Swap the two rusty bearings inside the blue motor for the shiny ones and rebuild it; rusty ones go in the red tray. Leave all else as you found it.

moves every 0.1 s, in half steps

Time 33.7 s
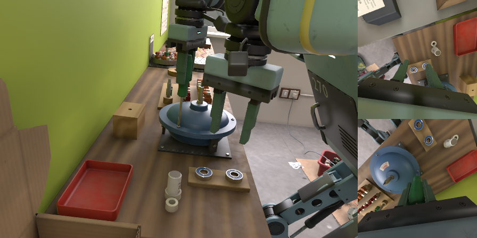C524 R506542405500600500464500407027e535492477 L525550350500600500417500555045e563494283

R496504501501386502500
R496504501501422502500
hold
hold
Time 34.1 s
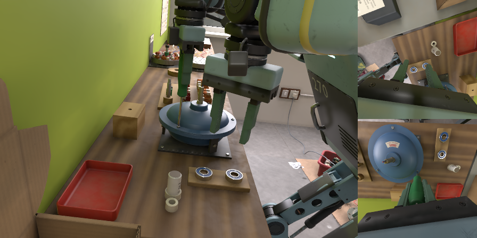C524 R506542406501600500520500402027e534495477 L525550350500600500417500555045e563494283

R497504499499500503500
hold
R497502499
R497496499
R497486499501504502500
R499478498501538502500e508474497
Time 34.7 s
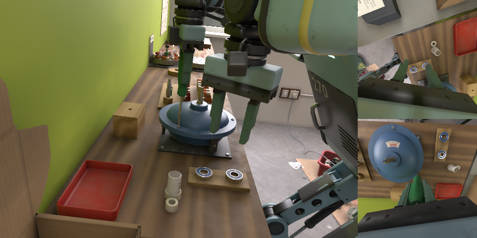C524 R506541406500600500520500402027e534494477 L525550350500600500417500555045e563494283

R503476497500580500500
R503480497500604500500
R501482497500608500500
R501482497500608500500
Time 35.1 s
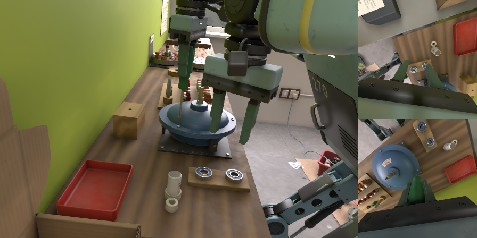C524 R506537405500600500453500412027e536489476 L525550350500600500417500555045e563494283

R500482500500610500500e511470496
R499488498500610500500
R497494499500608500500
R497498499500608500500
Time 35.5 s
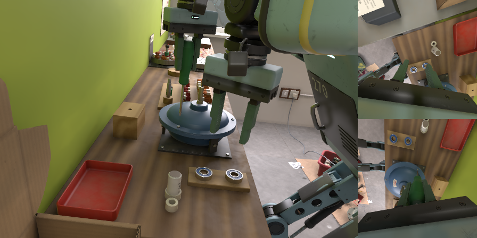C524 R506534405500600500404500473027e538484475 L525550350500600500417500555045e563494283

R496500501498610501500
R498500501500610500500e511476496
R498500501500610500500
R498498501500608500500
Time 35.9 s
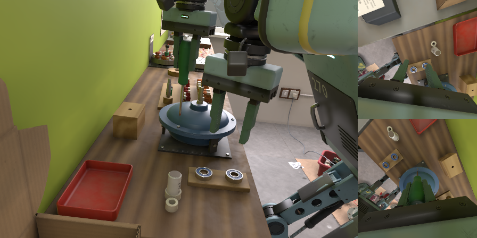C524 R506535405500600500414500551027e540479474 L525550350500600500417500555045e563494283

R497500503500610500500
R497500503500608500500
R499500503500608500500e515474493
R499498504500610500500
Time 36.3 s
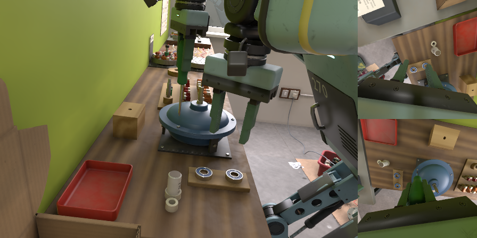C524 R505535405500600500477500597027e542475473 L525550350500600500417500555045e563494283

R501498504500610500500
R501500502499608498500
R501500502500608500500e519474487
R501500504500610500500
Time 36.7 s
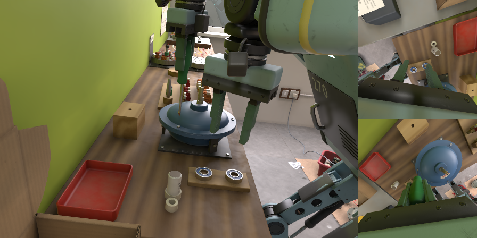C524 R505535406500600500555500584027e545470471 L525550350500600500417500555045e563494283

R503498503500610500500
R503498501500596500500e511486494
R502498499500582500500e497504505
R501500502499558498500
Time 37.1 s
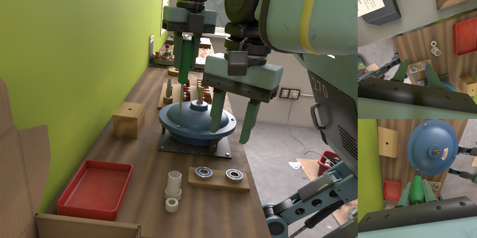C524 R506534406500600500596500527027e548467470 L525550350500600500417500555045e563494283

R501500502499534498500
R500498500500514500500
hold
hold
